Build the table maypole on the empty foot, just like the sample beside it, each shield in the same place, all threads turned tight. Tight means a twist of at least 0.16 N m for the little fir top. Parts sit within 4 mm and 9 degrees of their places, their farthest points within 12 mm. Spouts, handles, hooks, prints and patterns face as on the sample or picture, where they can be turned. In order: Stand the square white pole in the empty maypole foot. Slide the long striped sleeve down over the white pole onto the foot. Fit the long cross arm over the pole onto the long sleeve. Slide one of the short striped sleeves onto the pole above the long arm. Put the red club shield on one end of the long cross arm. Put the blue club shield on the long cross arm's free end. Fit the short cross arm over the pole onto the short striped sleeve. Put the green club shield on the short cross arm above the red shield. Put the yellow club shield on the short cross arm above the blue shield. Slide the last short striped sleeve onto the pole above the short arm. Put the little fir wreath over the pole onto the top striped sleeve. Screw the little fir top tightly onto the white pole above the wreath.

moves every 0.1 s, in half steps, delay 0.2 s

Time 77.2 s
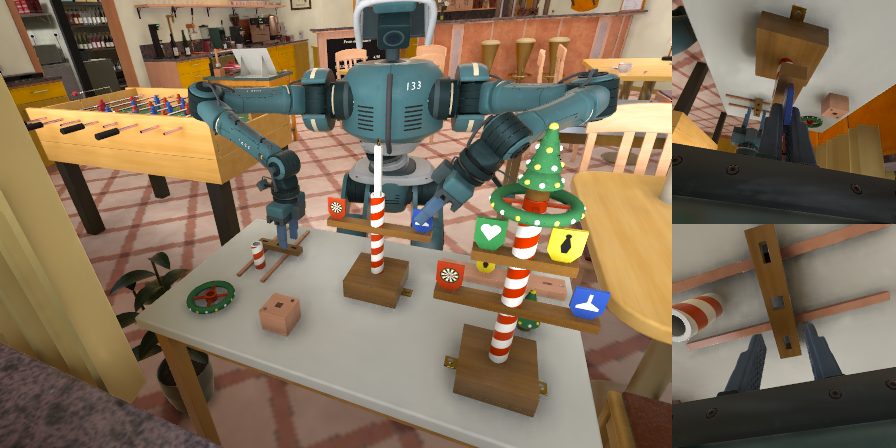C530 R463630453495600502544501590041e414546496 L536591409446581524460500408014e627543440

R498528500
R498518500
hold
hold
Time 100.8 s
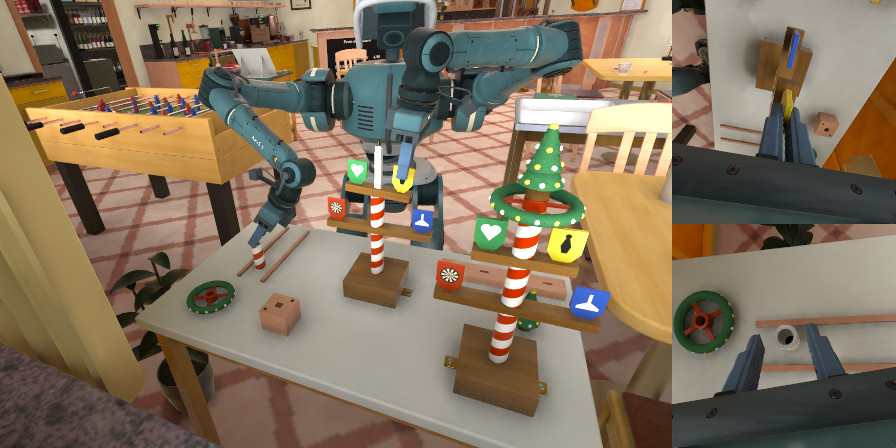C530 R445618440444582514524500597044e429536478 L528570412487599505460500408005e604521440

L500508500500500500500
L498504500497500494500
L496500502494500489500
L494496503494500485500
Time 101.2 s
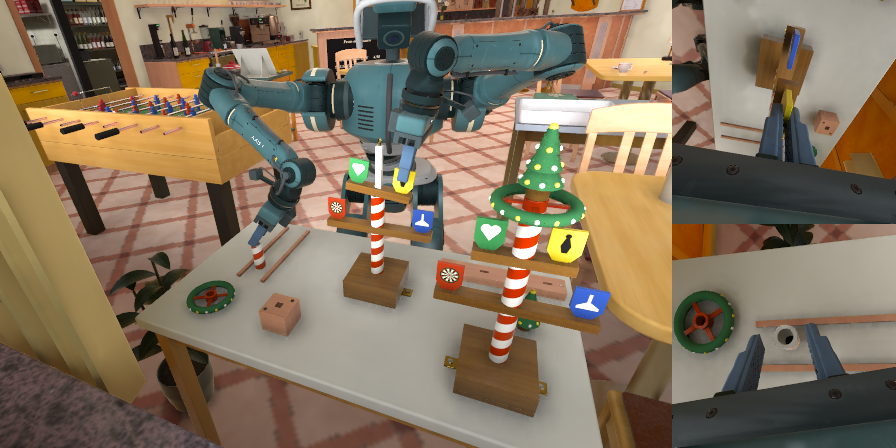C530 R446618440444582514524500597044e429536478 L528570412486599505460499408005e605521440

L494494501494500487500
L496496501497500490500
L498496500
hold
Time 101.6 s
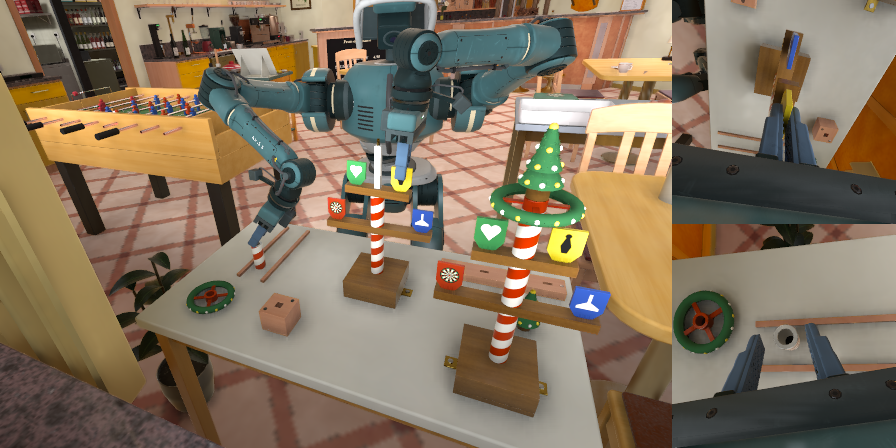C530 R445618440444582514524500597044e429536478 L527569412495600502460499408005e600519440

L500498500
hold
R498502500 L500500500500500500513
R496514501500504502500e496518499
R492528503500508502500e490534499
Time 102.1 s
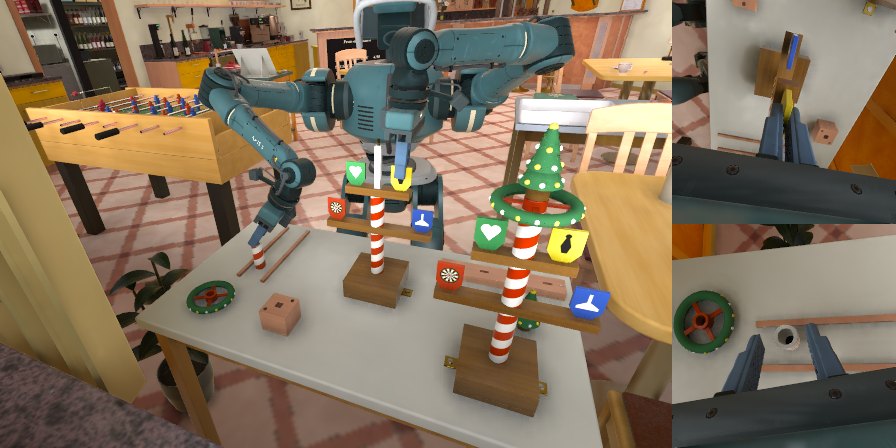C530 R446618440444582514524500597044e429536478 L527569412495600501460499408005e599519440

R488534504e488534502
R488530504500504500500e492524501
R494518503e500508498
Re500500500
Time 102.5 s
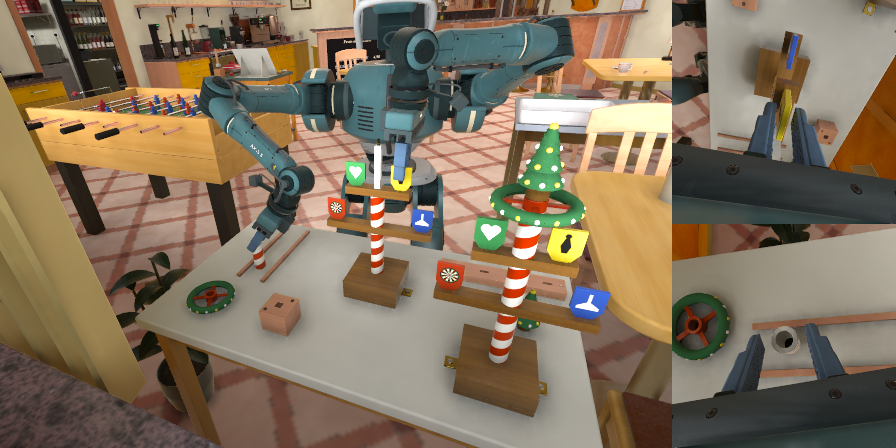C530 R443623441444581516528500596044e428542477 L527569412495600501460499408018e599519440

hold
R500500500500500500478
hold
hold
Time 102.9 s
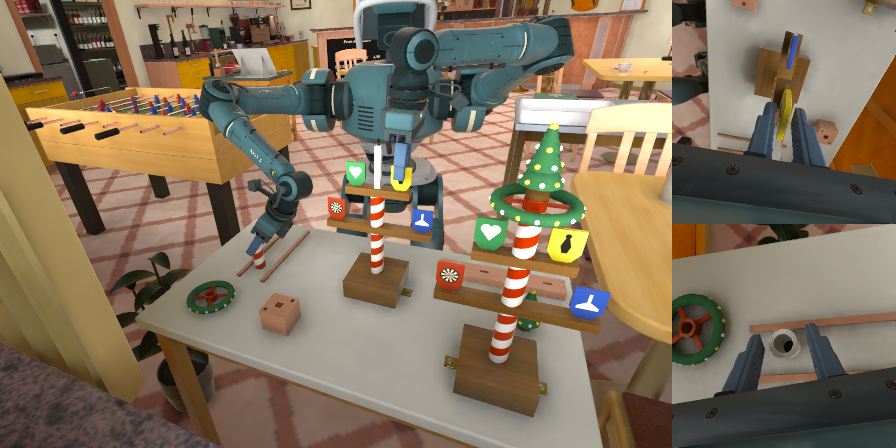C530 R443625441444582516528500596044e428542477 L527569412495600501460500408018e599519440

hold
hold
hold
R500500500500500500494
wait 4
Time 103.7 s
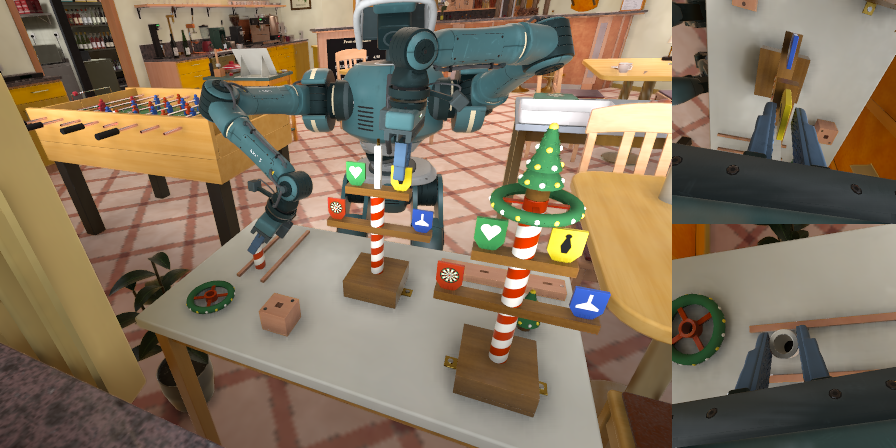C530 R443625441444582516528500596027e428542477 L527569412495600501460499408018e599519440

R500482500 L500484500
R502464500500498500500 L502468500500500500503
R504452499500494500500 L510464499500498500500
R508448499500490500500 L521474491500492500508
R516448496502480500500 L546492480500482498500e529490508
